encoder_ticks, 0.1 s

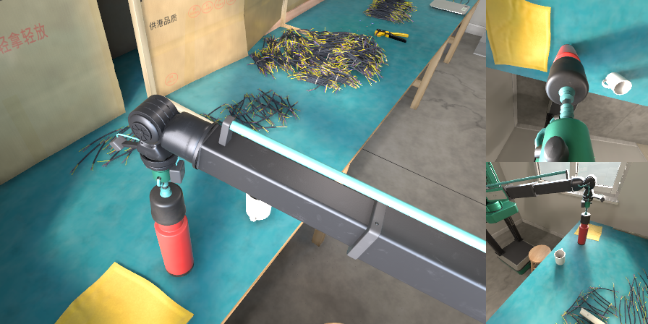R joints -12 100 230 252 0 -98 -18, 982 202 300, 3 1 -100, 50 -87 1, 0. Torso joints 583. Camera 582 483 860, 42 -57 -71, -79 -61 2
1909,3188,230,252,2050,931,1847,0,583

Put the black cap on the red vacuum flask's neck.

1909,3176,233,254,2048,923,1847,0,583
